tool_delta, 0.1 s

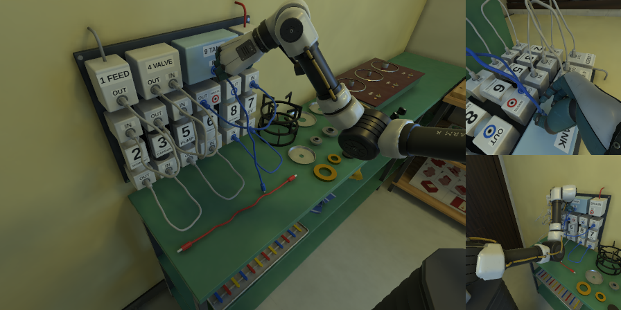R -18 305 663, -40 65 65, -75 17 -64, 11, tips 15 28 124, 15 66 125, 6 44 70, -10 41 62, -22 40 56. Base. Camera 1481, 1 67 74, 100 -1 0

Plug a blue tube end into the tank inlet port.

R500499500500500500494t500504500i500496500m500500505r500499503l501499504 B500500500
